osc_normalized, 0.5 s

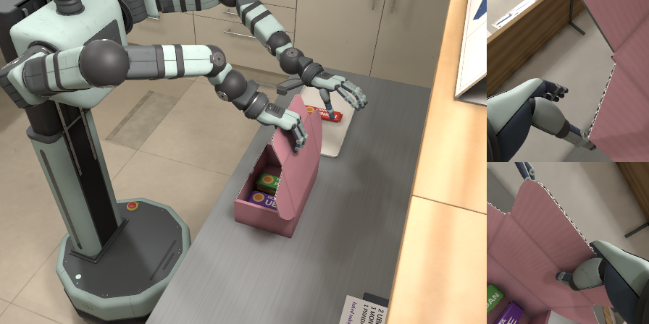R 664 -53 1039, 34 1 -94, 94 2 34, 3, tips 12 33 104, 18 48 105, 3 49 105, -11 48 102. L 740 129 1024, 64 -28 -71, -66 27 -70, 81, tips 12 11 103, 18 -89 104, 3 -89 105, -11 -91 103. Base. Camera 883 -872 1779, -28 67 -69, 92 38 -1

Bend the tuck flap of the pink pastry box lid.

[0.131, 0.000, 0.021, 0.006, -0.261, -0.007, 0.99, 0.000, 0.000, 0.000, 0.000, 0.000, 0.000, 0.001, -0.006, 0.000, 0.000, 0.000, 0.000, 0.000, 0.000, 0.000, 0.000, 0.000, 0.000, -1.00, 0.000, 0.000, 0.000, 0.000, 0.000, 0.000, 0.000, 0.000, 0.000, 0.000, 0.000, 0.000, 0.000, 0.000, 0.000]
